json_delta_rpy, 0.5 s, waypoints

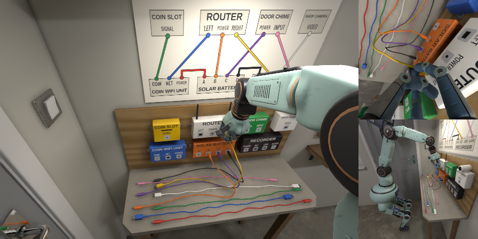R 541 -67 995, 29 -2 -96, 96 0 29, 12, tips 0 27 100, 6 -4 143, -7 -4 143. Base. Head -8 34. Camera 68 198 1428, 82 -11 -56, -13 -99 0

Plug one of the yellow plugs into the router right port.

{"arm": {"position": {"x": -14.1, "y": 2.9, "z": 2.9}, "rotation": {"roll": 0.5, "pitch": 4.0, "yaw": 0.0}, "grip": 0.14, "thumb": {"thumb_x": 0.0, "thumb_y": -0.1, "thumb_z": 0.1}, "index": {"index_x": -20.1, "index_y": 3.2, "index_z": -10.5}, "middle": {"middle_x": 20.1, "middle_y": 3.3, "middle_z": -10.7}}, "base": {"forward": 0.3, "left": 0.0, "turn_left": 0.0}, "head": {"pan": 0.1, "tilt": 0.1}}
